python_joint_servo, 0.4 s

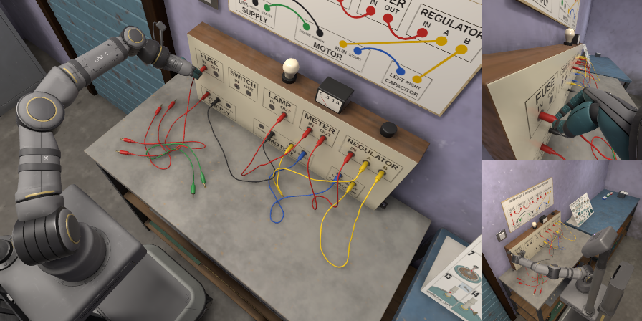R joints -55 65 -62 59 4 60 128, 650 128 995, 61 -2 -79, -4 -100 0, 0, tips 11 33 104, 13 47 105, 6 37 56. Torso joints 544. Base. Camera 145 -451 1739, 39 32 -86, 62 -78 0
arm.servo_j([-0.960, 1.136, -1.078, 1.028, 0.077, 1.049, 2.232])
arm.gripper.move(0.000)
arm.move_thumb(0.011, 0.033, 0.104)
arm.move_index(0.013, 0.047, 0.105)
arm.move_middle(0.006, 0.037, 0.056)
torso.move(0.544)
base.move(0.000, 0.000, 0.000)

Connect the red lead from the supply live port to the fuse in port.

arm.servo_j([-0.917, 1.158, -1.067, 0.960, 0.083, 1.061, 2.226])
arm.move_thumb(0.014, 0.039, 0.102)
arm.move_index(0.015, 0.038, 0.103)
